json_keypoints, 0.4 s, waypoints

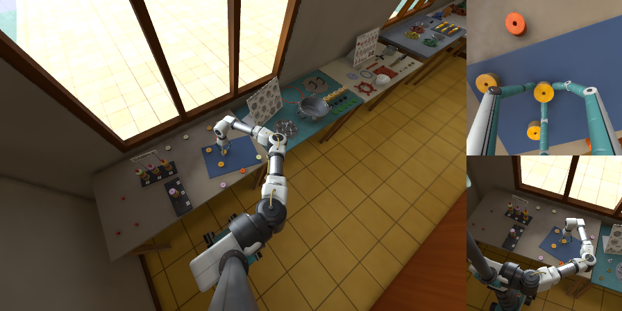R 588 -321 24, 0 0 -100, -88 -47 0, 41, tips 0 -27 200, 23 13 200, -23 13 200. Base. Camera 36 -46 1093, 40 -26 -88, -55 -83 0
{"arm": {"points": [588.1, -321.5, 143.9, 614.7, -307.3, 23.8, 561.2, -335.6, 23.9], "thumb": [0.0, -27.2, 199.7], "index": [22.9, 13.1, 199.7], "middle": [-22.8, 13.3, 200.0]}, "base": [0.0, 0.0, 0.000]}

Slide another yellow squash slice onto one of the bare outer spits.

{"arm": {"points": [586.5, -315.8, 156.2, 605.2, -305.8, 36.2, 567.4, -325.8, 36.2], "thumb": [0.0, -15.6, 196.3], "index": [9.5, 4.9, 195.2], "middle": [-8.1, 4.1, 194.5]}, "base": [0.1, -0.2, 0.000]}
